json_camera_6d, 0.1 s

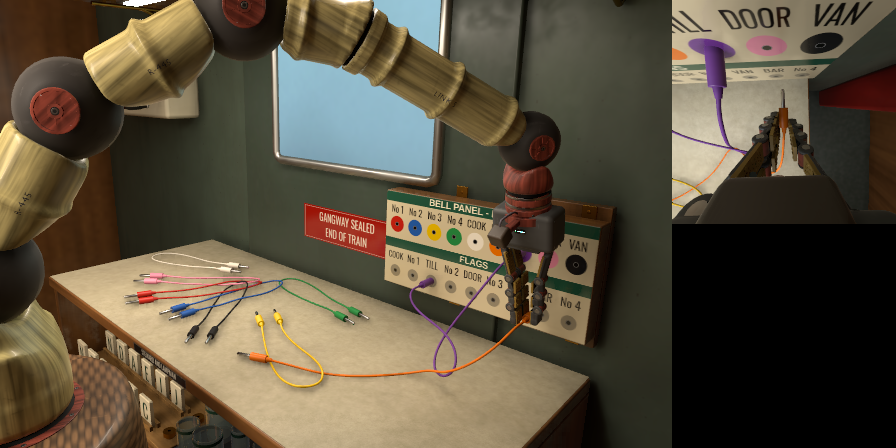R 306 137 831, 14 91 39, 72 18 -67, 14. Base. Camera 486, 1 -97 -25
{"arm": {"position": [0.306, 0.137, 0.831], "rotation": [0.683, -0.376, 0.626, 0.716, 0.180, -0.674], "gripper": 0.014}, "base": [0.000, 0.000, 0.000]}

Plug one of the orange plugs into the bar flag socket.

{"arm": {"position": [0.307, 0.155, 0.845], "rotation": [0.682, -0.380, 0.625, 0.716, 0.177, -0.675], "gripper": 0.000}, "base": [0.000, 0.000, 0.000]}
